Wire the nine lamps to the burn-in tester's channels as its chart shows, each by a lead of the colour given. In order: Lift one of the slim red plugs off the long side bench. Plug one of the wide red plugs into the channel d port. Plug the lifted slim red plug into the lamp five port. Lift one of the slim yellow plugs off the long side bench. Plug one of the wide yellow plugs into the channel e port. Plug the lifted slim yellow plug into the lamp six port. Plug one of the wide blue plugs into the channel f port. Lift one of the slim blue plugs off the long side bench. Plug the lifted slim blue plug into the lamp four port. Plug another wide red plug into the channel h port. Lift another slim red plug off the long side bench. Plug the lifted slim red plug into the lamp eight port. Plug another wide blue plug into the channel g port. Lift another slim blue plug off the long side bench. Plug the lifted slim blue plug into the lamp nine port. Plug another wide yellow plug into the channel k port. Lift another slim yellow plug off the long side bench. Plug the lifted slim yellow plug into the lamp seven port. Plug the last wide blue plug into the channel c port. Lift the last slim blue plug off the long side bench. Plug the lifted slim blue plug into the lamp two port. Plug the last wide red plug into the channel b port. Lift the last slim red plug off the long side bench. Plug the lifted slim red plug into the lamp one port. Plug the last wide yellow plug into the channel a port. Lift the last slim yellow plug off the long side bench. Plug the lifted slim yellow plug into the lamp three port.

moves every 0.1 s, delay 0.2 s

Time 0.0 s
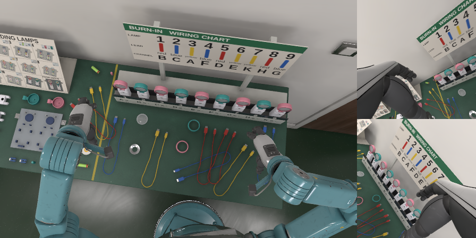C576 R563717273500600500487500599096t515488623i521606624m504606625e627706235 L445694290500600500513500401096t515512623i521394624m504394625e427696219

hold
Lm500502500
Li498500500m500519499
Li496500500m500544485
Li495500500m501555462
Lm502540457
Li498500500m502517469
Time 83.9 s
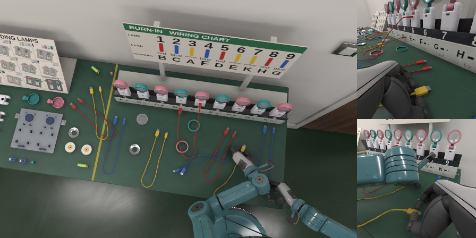C576 R601825242438579499498500600002t517534607i518557609m507544565e694801182 L582841291527580554589500455016t517475606i517432607m507456574e528808220

Lt500496501i500504501
hold
Lt500496500i500504500
Li500505500
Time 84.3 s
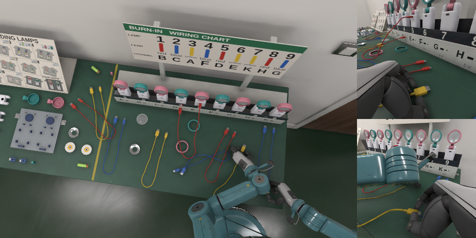C576 R601825242438579499498500600002t517534607i518557609m507544565e694801182 L582841291527580554589500455012t518472606i518434607m507456574e528808220

Lt499498500
Lt499498501i500504501
Lt499497500i500504501
Lt499497500i500504501
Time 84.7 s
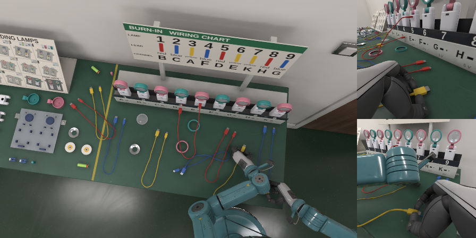C576 R601825242438579499498500600002t517534607i518557609m507544565e694801182 L582841292527580554589500455008t518470606i518438607m507456574e528808220

Lt499496500i500505500
Lt499500500i500501500
Lt500498499i501502499m500500498
Lt500498498i501503498m500500497
L500502499t500497499m500500497
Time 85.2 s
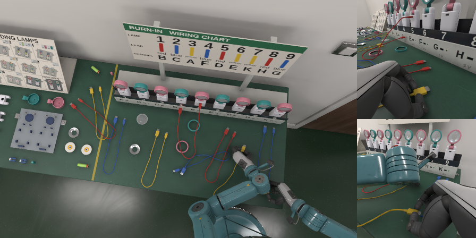C576 R601825242438579499498500600002t517534607i518557609m507544565e694801182 L582841292527580554589500455005t518468606i518440607m507456574e528808220

L500499499t499497499i500504499m500500497
L500491500m500500497
L500482500m500500497e498496506
L500478500t500499499i500502499m500500497e498495507
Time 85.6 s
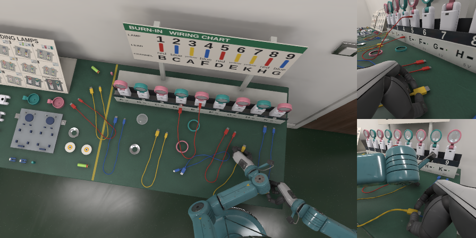C576 R601825242438579499498500600002t517534607i518557609m507544565e694801182 L582839291527580553589500455004t518467606i518440608m507456569e528808220

L500482500e499496506
L500489500
L500495500m500500501
hold
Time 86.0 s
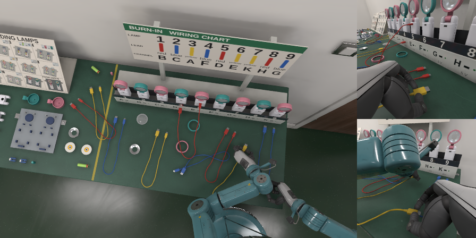C576 R601825242438579499498500600002t517534607i518557609m507544565e694801182 L582832291527580553589500455004t518467606i518440608m507456566e527806222

hold
hold
hold
hold
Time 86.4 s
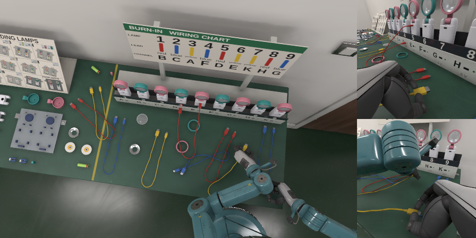C576 R601825242438579499498500600002t517534607i518557609m507544565e694801182 L582832291527580553589500455004t518467606i518440608m507456567e527806223

L501501500
hold
hold
hold
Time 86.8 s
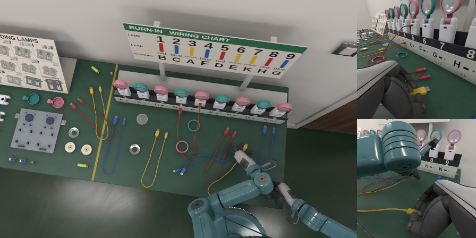C576 R601825242438579499498500600002t517534607i518557609m507544565e694801182 L582832291527580553589500455004t518467606i518440608m507456567e528806222

R500492500500497500500 L500492500500501500500
R500483500500494500500 L500482500500503500500t500499500i501503499
R500468501500489499500t502503498m500500501 L499466500500505500500
R500454501500485500500 L499452500500507500500i501504498m500500499e493489515
R500444501500482500500 L499442501500509500500e494485521
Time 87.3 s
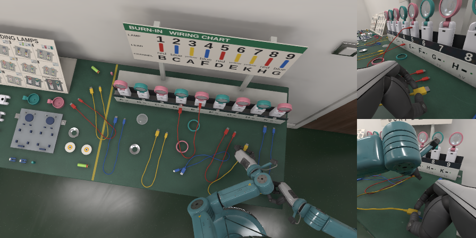C576 R601820242438579495492500600002t517534607i518557609m507544565e697798187 L582826291529580552588500452004t518467606i518440608m507456567e527805224

R500440501500480500500t500504498 L500438501500510500500t500498499e498483524
R499439502500479500500t500505498i501495497m500501499 L499437501500509500500t500497499i500504498m500499498e507486520
R498441504499480500500i501494497m500501498 L497438503500508500500t500496498i500505497e535503499
R496452514499483500500t500506497m500501498 L486446507501503500500m500500497e554513484
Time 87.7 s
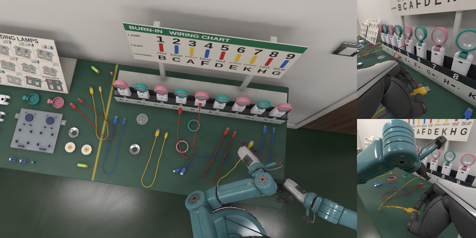C576 R601796242442579479466500594002t519534606i518556608m507544566e701783205 L582801291536580549581500441004t518468607i519440608m507456567e526798233

R494467526500488501500t500507496i501493496m500500498 L472459512500496500500t500495498i501506497m500500498e551507486
R489486540500493502500t500506497i501494497 L461476518500490500500e524499497
R487503550499497502500t500504498i501496498 L454493522500486500500
R486518554499499502500m500500501 L452511523501484500500
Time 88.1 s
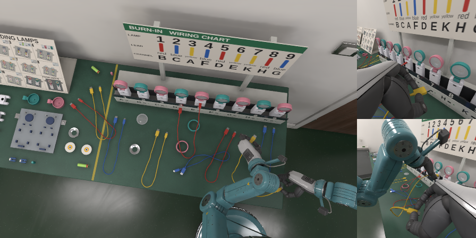C576 R600779247448579468447500585002t519534606i518556608m507545564e698774215 L576781294538580547579499438004t518467606i518440607m507456564e542801229

R487526553 L453525523501485500500t501497498i501504498m500500499
R488532551501501501500t500505498i501495497 L455535522501486500500t501496498i501505498
R487535550501501502500i501494497m500500499 L457540520501486500500t500495498i501506497e479511485
R488539548t500506497i501494496 L461545518501487499500e480510484
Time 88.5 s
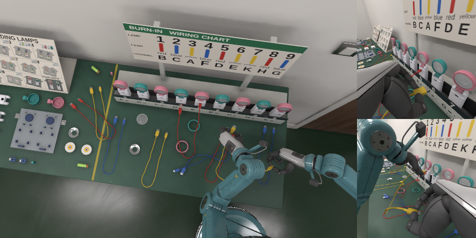C576 R595784269447577464444500583002t519534606i519556609m507545564e686775224 L556784304528579554590499456005t518467606i518440608m507455563e539802228

R489542545t500507497i501493496 L466549516501489499500e472507487
R491543540500501500500 L470553514501490500500e471505488
R492541534500501501500 L473555513501491500500e481505489
R494532525 L477552513500493500500e492504491
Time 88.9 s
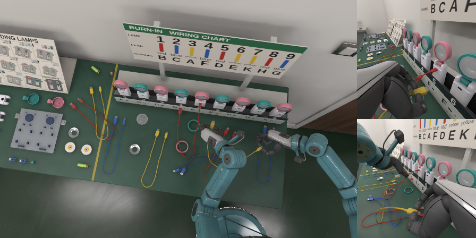C576 R589802292445576464444499583002t518534607i518556608m507545563e667777231 L538806313517579559597498475004t518467606i518440608m507455562e526807221

R496521515 L482546515500494500500t500494497i501507497e498501497
R499510507 L489534517500496499500e502497505
R500504503 L496522517500498499500e500494511
Rt500505497i501495497 L500511514e498493511
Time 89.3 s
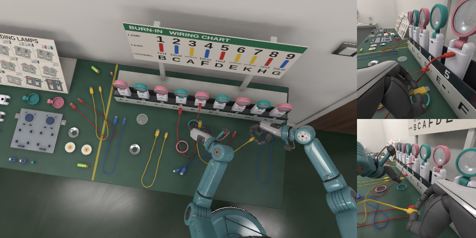C576 R587813301444575464444498583002t518534607i518556608m507545563e656775233 L528827320511579561599498485004t518467606i518441608m507455562e524807220

Rt500503498i501497498m500500501 L501505509e497494509
Rm500500502 L501502504i501506497e498497505
Lt500496498i501504498
Rt500503499m500500502 Lt500497499i501504499m500500502
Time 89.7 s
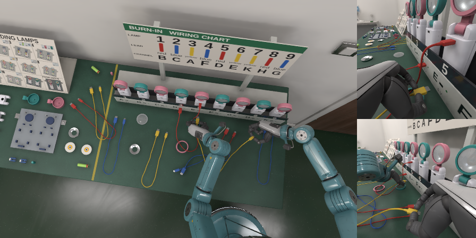C576 R587814301444575465445498583002t518534606i519557608m507545563e656775233 L528831325511579561599498486004t518467606i518441608m507455562e523805224

hold
L500500501t500496498i501505498m500500503
L501500503500500501500t500493497i501508496
L502500506500500502500t501490495i502510494m499500500
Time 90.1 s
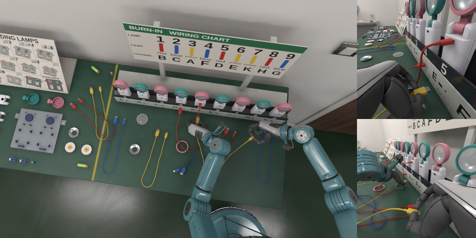C576 R587814301444575465445498583002t518534606i519557608m507545565e656775233 L528832325511579561599498486004t518467607i519441608m507455564e523805224

L502500511499500503500m500500498
L502499514498501503500
L502499512498501502500i501510495
L501500508499500502500
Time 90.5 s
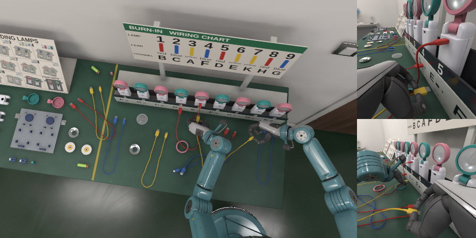C576 R587814301444575465445498583002t518534606i519557608m507545566e656775233 L528832328508580560599501486004t518467606i519441608m506455564e525802228

hold
L500500501
hold
hold
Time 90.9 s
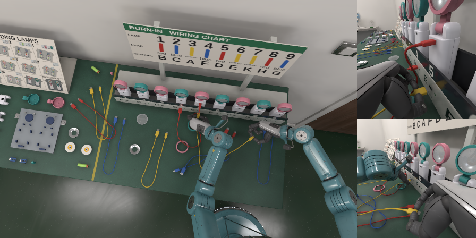C576 R587814301444575465445498583002t518534606i519557608m507545566e656775233 L529832331506581559599503485004t518467607i519441608m507455563e526801230

hold
L500500500499499500500e498498503
L500500500499498500500e497496505
L500500500499497500500e498495505
L500500500499497500500e499496505
Le500497503
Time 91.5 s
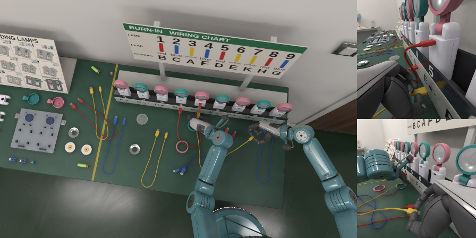C576 R587814301444575465445498583002t518534606i519557608m507545566e656775233 L529831331506581558599503487004t518467607i519441608m507455563e526800231

L500500500
hold
hold
hold
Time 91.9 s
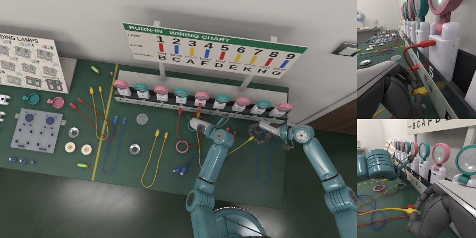C576 R587814301444575465445498583002t518534606i519557608m507545566e656775233 L528831331504581558599503489004t518467607i519441608m507455563e526799232

hold
L500500501
L500500502499499500500
hold
L500500502
L500500502
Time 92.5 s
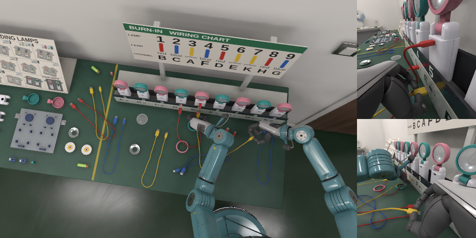C576 R587814301444575465445498583002t518534606i519557608m507545566e656775233 L528831331504582558599503490004t518467607i519441608m507455563e526798233

L501500503
R500500500 L501500503
L501500504t501489495i502511494m500499499
L501500504t501487493i502513492
